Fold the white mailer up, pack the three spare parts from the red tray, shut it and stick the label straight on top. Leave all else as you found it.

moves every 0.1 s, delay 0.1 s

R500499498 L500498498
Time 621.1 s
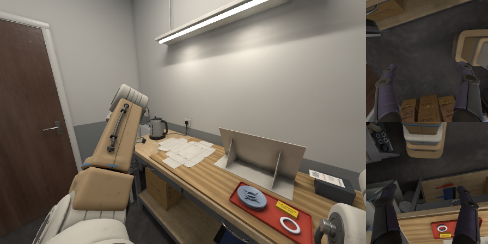C515 R550599270500600500444500583126t500426646i500574647e576521224 L431600394500600500556500417126t500575646i500426647e459512345 E556515

E491505
E468519
E435539
E401559
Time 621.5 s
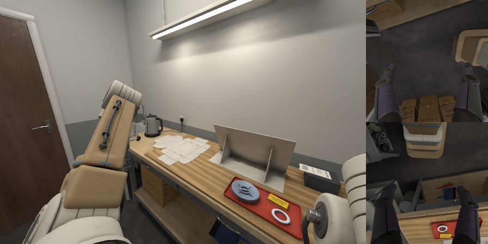C517 R547598274500600500438500579126t500426646i500574647e576520229 L420599389500600500562500421126t500575646i500426647e451511341 E552517

E376574
E363582
E365581
E382571
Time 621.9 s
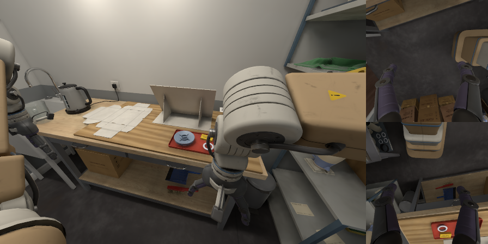C537 R513590293500600500405500531126t500426646i500574647e562512272 L344591318500600500595500469126t500575646i500426647e396503296 E518537

E411554
E447533
hold
hold
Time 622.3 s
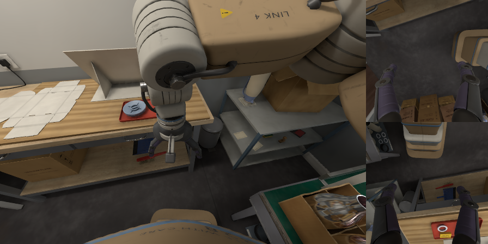C547 R494587295500600500400500502126t500426646i500574647e547508290 L324587270500600500600500498126t500575646i500426647e380499263 E501547

hold
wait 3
R501498498
R501494498e497500501 L501494499e498497499
R501487499e497496502 L501487499e498489498
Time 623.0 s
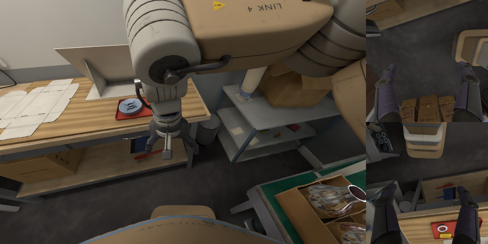C548 R493586295500600500400500500126t500426646i500574647e545508290 L323587267500600500600500500126t500575646i500426647e380499261 E500548

R501481499e497487501 L501480499e498482497
R502475498e497479498 L502474498e499478497
R502472498e498475497 L502471498e500476496
R501474499e497477497 L502473499e499478497
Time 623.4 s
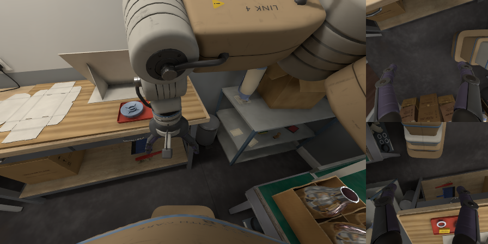C548 R493586295500600500400500500126t500426646i500574647e545509291 L323586267500600500600500500126t500575646i500426647e380498261 E500548

R501476499e497478498 L501475500e498480498
R501478498e498479498 L501477499e498481499
R501479499e498480499 L501478499e498481499
R502479499e498480499 L502478499e498481499
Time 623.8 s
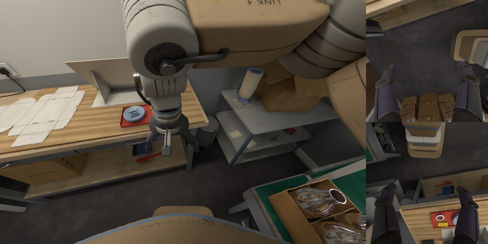C548 R493584296500600500400500500126t500426646i500574647e545507291 L323585268500600500600500500126t500575646i500426647e381496260 E500548

R502479498e498480499 L502479498e498481498
R502479498e497480499 L501478498e498481498
R501481498e497481500 L501480499e497482499
R501486499e497485501 L502486499e497486501
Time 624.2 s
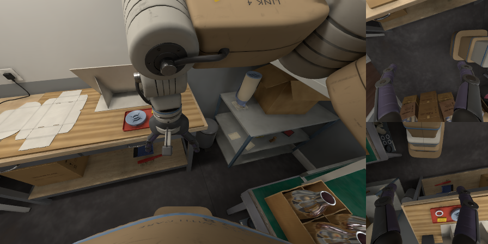C548 R493585296500600500400500500126t500426646i500574647e545509291 L323585268500600500600500500126t500575646i500426647e381497260 E500548

hold
hold
hold
hold
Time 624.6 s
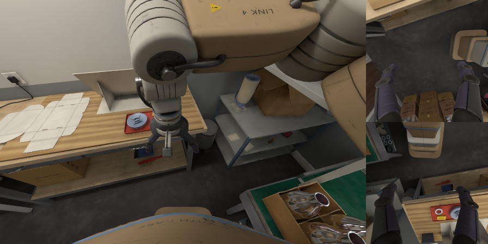C548 R493587296500600500400500500126t500426646i500574647e545510292 L323587268500600500600500500126t500575646i500426647e380497260 E500548

R502498498
hold
L504502500501499499500
L512512502503496495500
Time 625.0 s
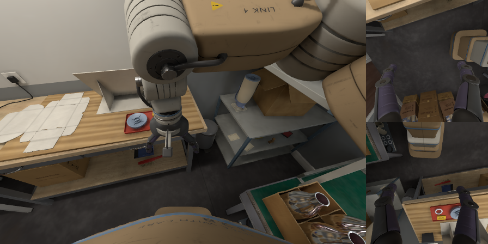C548 R493586296500600500400500500126t500426646i500574647e545510292 L323587268500600500600500500126t500575646i500426647e380497260 E500548

L524525506506491489500
L538537512508486483500
L553544518510482478500
L571546527512478471500e476527483
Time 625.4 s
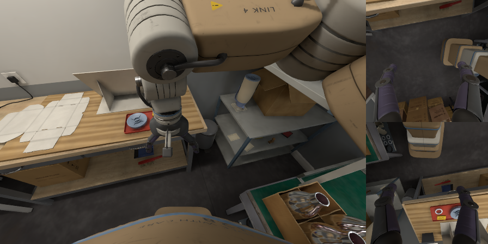C548 R493586296500600500400500500126t500426646i500574647e545510292 L336600273519598510597480515126t500575646i500426647e374503256 E500548

L586540537512475464500e474535481
L599527545511474458500
L604506550509474453500
L606486551507475448500e478552471
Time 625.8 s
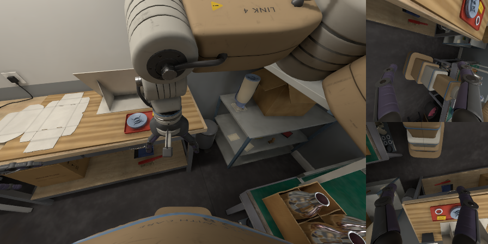C548 R493586296500600500400500500126t500426646i500574647e546510292 L375615291558572539561430538126t500575646i500426647e364518246 E500548

L594471544504477448500e483557473
L579469531500478449500e489562473
L563480515495480454500
L554498500489482460500
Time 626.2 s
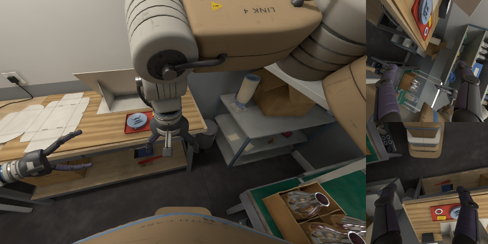C548 R493586296500600500400500500126t500426646i500574647e545510292 L410605308575524562492411544126t500575646i500426647e359536238 E500548

L552514489485485465500
L557525480481487468500e516565477
L561525475480491473500e521557483
L566518474480495476500e524550486
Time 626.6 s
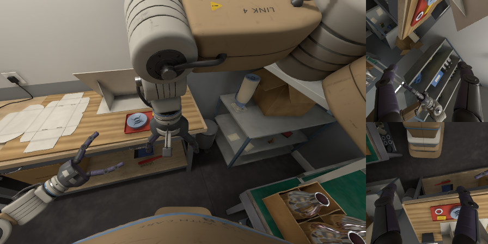C548 R493586296500600500400500500126t500426646i500574647e545510292 L432609305564500577438441552126t500575646i500426647e362564227 E500548

L564510475482498479500e524542489
L561502477484500481500e525537491
L552496481487502484500e522528494
L544493483489503487500e519522496
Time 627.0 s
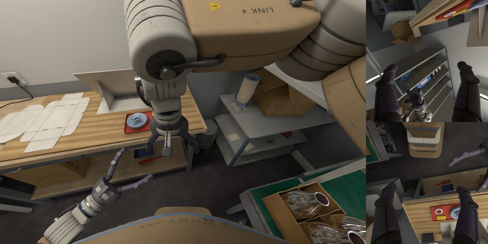C548 R492586297500600500400500500126t500426646i500574647e545510292 L459614296560500580422479559126t500575646i500426647e373584222 E500548

L533492486492503490500e514515498
L522493491495502493500e509509499
L511496496e504504501
L503498498
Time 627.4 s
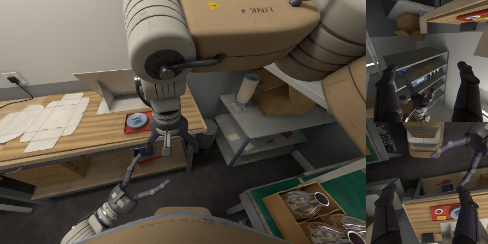C548 R492586297500600500400500500126t500426646i500574647e544510292 L473612290562500578422500562126t500575646i500426647e380592220 E500548

hold
hold
hold
hold
hold
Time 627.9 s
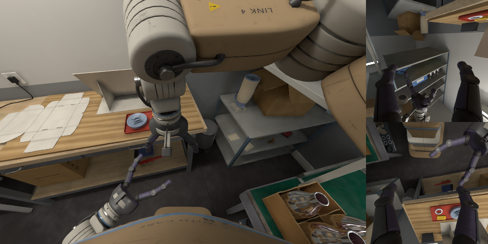C548 R492586297500600500400500500126t500426646i500574647e544510292 L474611290563500578422500563126t500575646i500426647e380592220 E500548

L502498498
hold
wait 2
B500501500
B500504501
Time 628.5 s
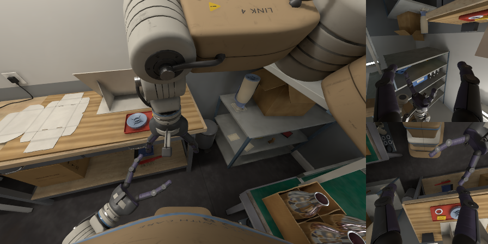C548 R492586297500600500400500500126t500426646i500574647e544510292 L474611290563500578422500563126t500575646i500426647e381592220 E500548

B501509501
B501513502
B501518502
B502523503
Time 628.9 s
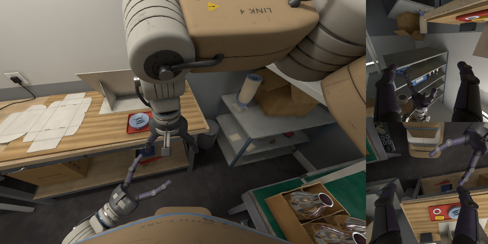C548 R492586297500600500400500500126t500426646i500574647e544510292 L474611290563500578422500563126t500575646i500426647e380592220 E500548

B502527504
B502531504
B502535505
B503540505
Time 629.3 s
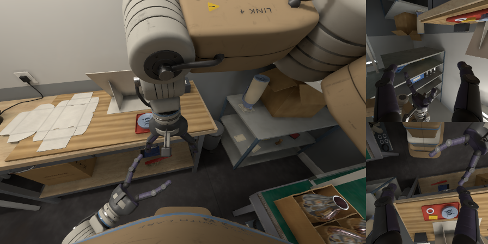C548 R492586297500600500400500500126t500426646i500574647e546510292 L474611290563500578422500563126t500575646i500426647e382592220 E500548

B503544506
B503547506
B503551507
B504553507
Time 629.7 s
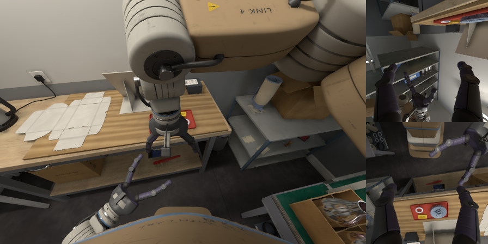C548 R492586296500600500400500500126t500426646i500574647e544510292 L474611290563500578422500563126t500575646i500426647e380592220 E500548

B504556508
B504559508
B504562508
B504565509
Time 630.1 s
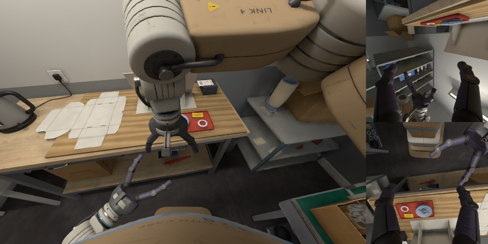C548 R492586296500600500400500500126t500426646i500574647e543510292 L474611290563500578422500563126t500575646i500426647e380592220 E500548

B504564509
B505568509
B505568509
B504569509
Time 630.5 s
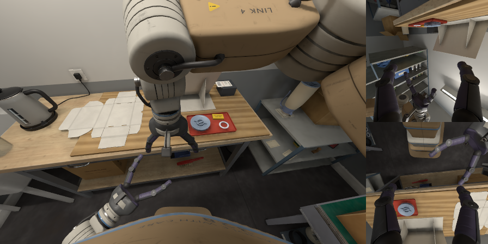C548 R492586297500600500400500500126t500426646i500574647e544510292 L474611290563500578422500563126t500575646i500426647e381592220 E500548

B504571510
B504569510
B505571510
B505570509
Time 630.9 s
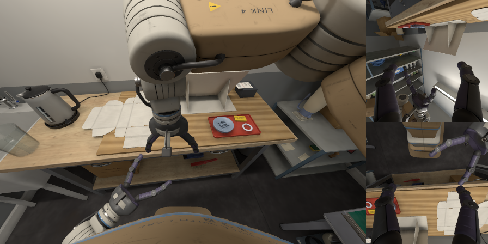C548 R492586296500600500400500500126t500426646i500574647e545510292 L474611290563500578422500563126t500575646i500426647e381592220 E500548

B505570509
B504567509
B504566509
B504566509
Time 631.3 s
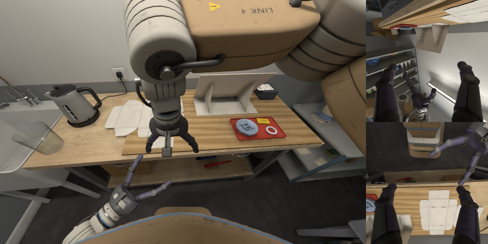C548 R492586296500600500400500500126t500426646i500574647e545510292 L474611290563500578422500563126t500575646i500426647e381592220 E500548

B504563508
B504561508
B504558508
B504555508
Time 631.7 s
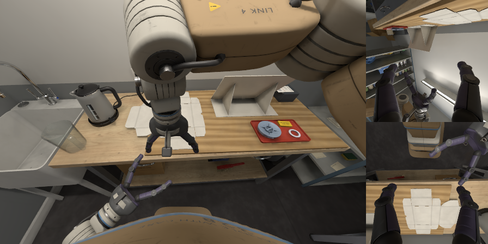C548 R493586296501600500400501500126t500426646i500574647e545510292 L474611290563500578422500563126t500575646i500426647e381592220 E500548

B504553507
B503549506
B503545506
B503543506
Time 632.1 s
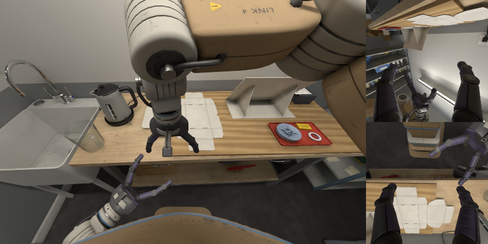C548 R493586296500600500400500500126t500426646i500574647e545510292 L474611290563500578422500563126t500575646i500426647e381592220 E500548

B503539505
B502533505
B502529504
B502526503
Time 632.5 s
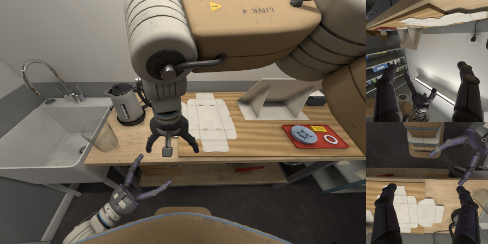C548 R493586296500600500400500500126t500426646i500574647e545510292 L475611290563500578422500563126t500575646i500426647e381592220 E500548

B501522503
B501517503
B501512502
B501507501
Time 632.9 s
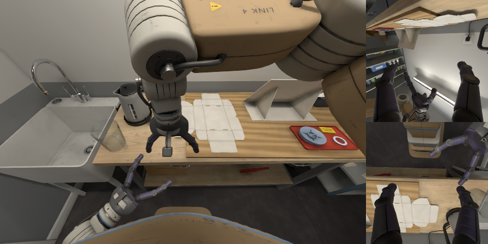C548 R493586297500600500400500500126t500426646i500574647e546510292 L474611290563500578422500563126t500575646i500426647e382592220 E500548

hold
hold
hold
hold
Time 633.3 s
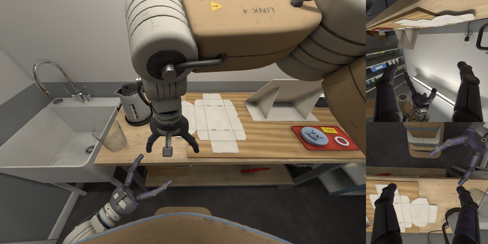C548 R492586297500600500400500500126t500426646i500574647e544510292 L474611290563500578422500563126t500575646i500426647e380592220 E500548

hold
R501499499
R502499500500498500500
R503500502500495501500
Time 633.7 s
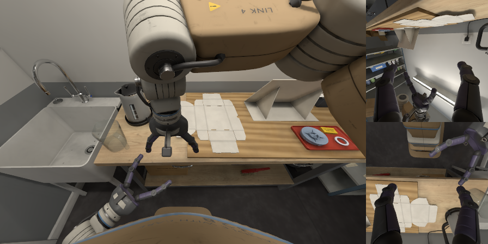C548 R492586297500600500400500500126t500426646i500574647e545510292 L474611290563500578422500563126t500575646i500426647e381592220 E500548

R504500504500492501500
R505501507500489501500
R506501509500486501500
R507502511500483501500e506505505
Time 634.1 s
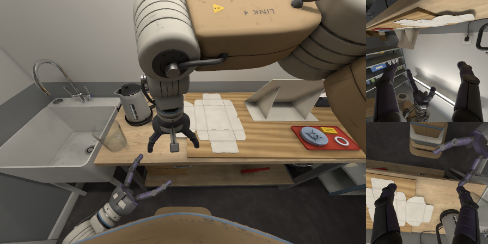C548 R494587300499600499401499483126t500426646i500574647e547510293 L474611290563500578422500563126t500575646i500426647e381592220 E500548

R509503513501480501500e507507506
R511504515501477501500
R512505516501474502500
R513506517501472502500e512505506
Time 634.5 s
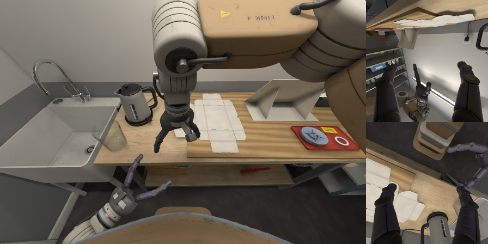C548 R497589306498600499410498456126t500426646i500574647e549512295 L474611290563500578422500563126t500575646i500426647e381592220 E500548

R515507518501470501500e512507506
R517508520502468501500e512507506
R519509520502467501500e514507506
R521509520502465501500e515507506
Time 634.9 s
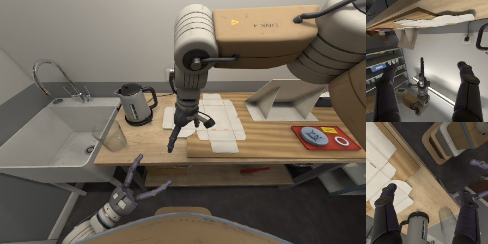C548 R504593316496600499444497417126t500426646i500574647e557515298 L474611290563500578422500563126t500575646i500426647e380592220 E500548

R522510520502464501500e515509506
R524512520503463501500e516510506
R525513519503463501500e516509505
R527513518503463500500e516507504
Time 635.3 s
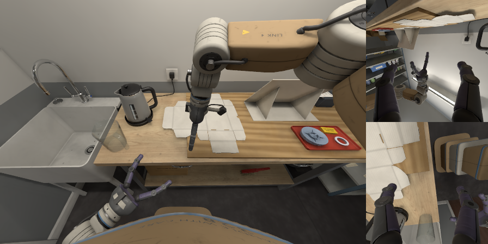C548 R512598324495600500488499401126t500426646i500574647e562518300 L474611290563500578422500563126t500575646i500426647e380592220 E500548

R528513517503463500500e516509504
R529514516503463500500e516508503
R530515515503463499500e517508502
R529513513502465499500e514509502
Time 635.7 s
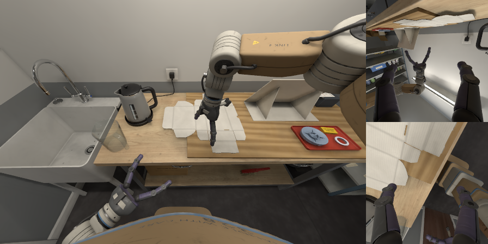C548 R524605331495600500542502409126t500426646i500574647e570521302 L474611290563500578422500563126t500575646i500426647e380592220 E500548

R529514511502465499500e514510502
R529514510502467499500e515508501
R528513508502469499500e513508501
R528513507501471498500e511510501
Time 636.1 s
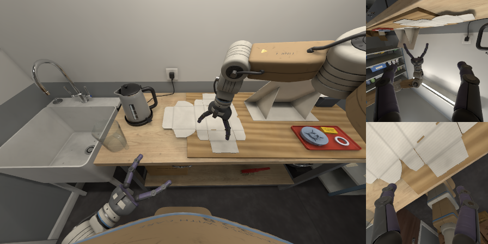C548 R538612337496600500584503446126t500426646i500574647e578526302 L474611290563500578422500563126t500575646i500426647e380592220 E500548

R525512506501474498500e510507500
R524510504501476499500e510507500
R520508502501479499500e509507500
R519508502501481499500
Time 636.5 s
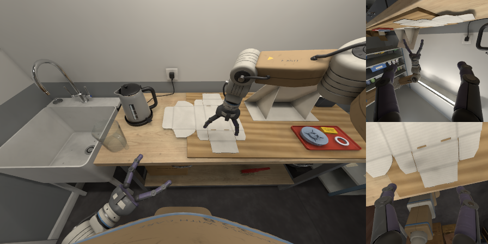C548 R548617340499600500598501479126t500426646i500574647e583529302 L474611290563500578422500563126t500575646i500426647e380592220 E500548

R516507501500484499500
R513505500500488499500
R509503500500491499500
R506501500500494500500
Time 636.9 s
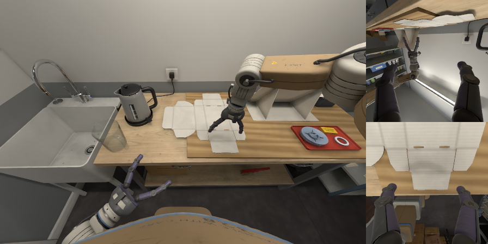C548 R553620340500600500600500498126t500426646i500574647e585529302 L474611290563500578422500563126t500575646i500426647e380592220 E500548

R503500499
hold
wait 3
R501498498
hold
